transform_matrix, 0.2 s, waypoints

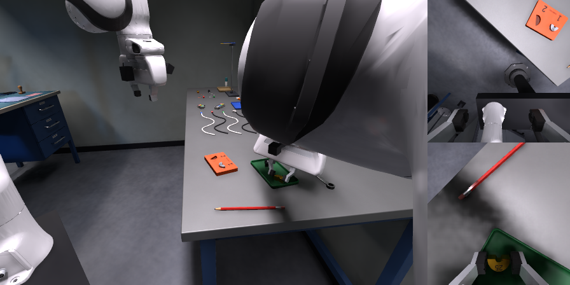R 648 -36 28, -50 1 -87, 1 100 0, 30. L 456 324 245, 0 0 -100, 0 -100 0, 80. Camera 167 -243 366, 65 63 -43, 69 -72 -2
right matrix: -0.868 0.011 -0.496 0.648 0.008 1.000 0.007 -0.036 0.496 0.002 -0.868 0.028; gripper: 0.030
left matrix: 1.000 -0.001 0.000 0.456 -0.001 -1.000 0.000 0.324 0.000 0.000 -1.000 0.245; gripper: 0.080

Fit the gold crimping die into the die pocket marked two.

right matrix: -0.867 0.008 -0.499 0.649 0.006 1.000 0.006 -0.036 0.499 0.002 -0.867 0.028; gripper: 0.001
